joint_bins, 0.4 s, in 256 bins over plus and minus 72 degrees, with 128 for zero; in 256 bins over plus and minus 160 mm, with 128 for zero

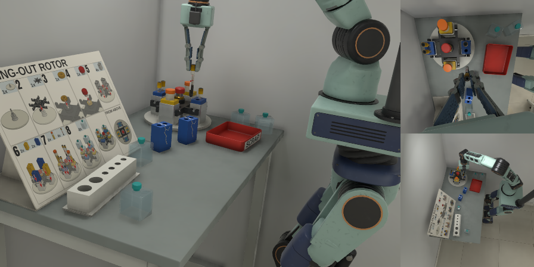R joints -28 38 -57 99 36 63 37, 511 -105 226, 0 1 -100, -98 -21 0, 15. Torso joints 398. Base. Camera -4 1139 468, 33 -88 -33, -92 -38 9

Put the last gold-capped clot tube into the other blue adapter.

142 133 130 123 130 129 120 19 128 128 128 128
